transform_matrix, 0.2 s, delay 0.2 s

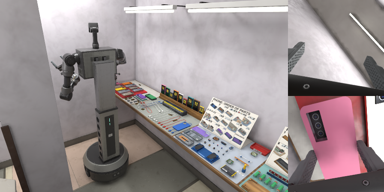R 575 -430 893, 0 0 -100, -100 0 0, 74. L 319 329 1371, 6 55 83, -52 -69 50, 110. Base. Camera -1730 668 1790, 75 -53 -40, -57 -82 2
right matrix: 0.001 -1.000 0.001 0.575 -1.000 -0.001 0.003 -0.430 -0.003 -0.001 -1.000 0.893; gripper: 0.074
left matrix: -0.852 -0.520 0.063 0.319 0.465 -0.695 0.549 0.329 -0.242 0.497 0.833 1.371; gripper: 0.110
base: 0.000 0.000 0.000

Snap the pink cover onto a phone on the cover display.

right matrix: 0.001 -1.000 0.000 0.575 -1.000 -0.001 0.002 -0.430 -0.002 0.000 -1.000 0.876; gripper: 0.064
left matrix: -0.852 -0.520 0.063 0.319 0.464 -0.695 0.549 0.329 -0.242 0.497 0.833 1.370
